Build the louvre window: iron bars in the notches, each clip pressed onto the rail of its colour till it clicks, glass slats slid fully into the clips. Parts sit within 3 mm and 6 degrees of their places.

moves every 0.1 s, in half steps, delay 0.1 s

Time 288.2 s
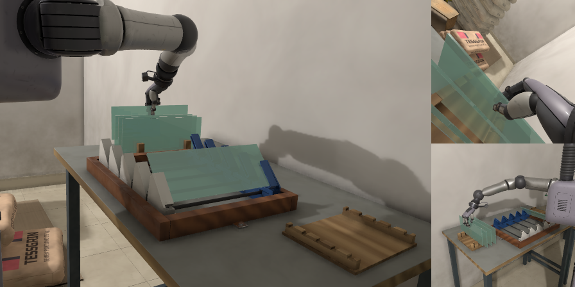C513 R444544568501600499444501583000t513534604i520544606m505544605r492534552e473484480

R491468508506500505500r500500498
R492478507
Rr500500498
hold
hold
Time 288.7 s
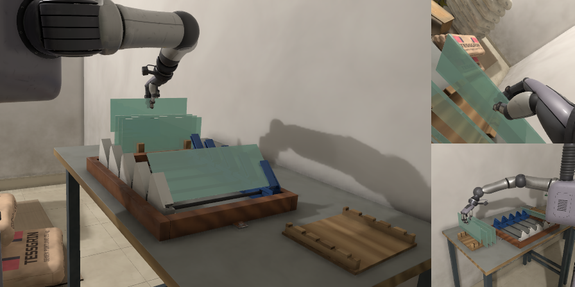C513 R443540570499600502444498583000t513534604i520544606m505544605r492534550e473483479

R498470499r500501498e503494497
R498442499
R498406496
R500388487498500499500
R509386463494500495500t508545462i492472482r500501499
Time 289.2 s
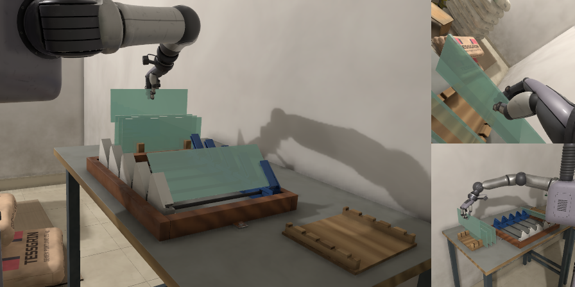C513 R443527569499600502444498583000t513534604i520544606m505544605r492535547e474476478

R522402435488500490500
R533440405483498486500e542446441
R539478388479498485500e550460432
R541506379477500484500e551472428
R542518377475500483500
